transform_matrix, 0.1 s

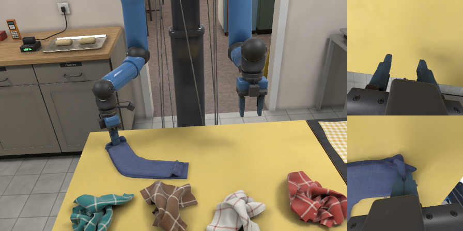R 417 -308 816, 9 5 -99, -88 -46 -10, 5. L 468 200 951, 8 0 -100, -1 -100 0, 50. Base. Camera 1391 -22 1547, -84 -4 -54, 0 100 -7
right matrix: 0.462 -0.882 0.090 0.417 -0.887 -0.460 0.045 -0.308 0.002 -0.101 -0.995 0.816; gripper: 0.005
left matrix: 0.996 -0.008 0.084 0.468 -0.008 -1.000 -0.002 0.200 0.084 0.001 -0.996 0.951; gripper: 0.050
base: 0.000 0.000 0.000

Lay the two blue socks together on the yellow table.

right matrix: 0.462 -0.884 0.068 0.421 -0.887 -0.461 0.032 -0.307 0.003 -0.075 -0.997 0.828; gripper: 0.000
left matrix: 0.996 -0.008 0.084 0.468 -0.008 -1.000 -0.001 0.200 0.084 0.001 -0.996 0.951
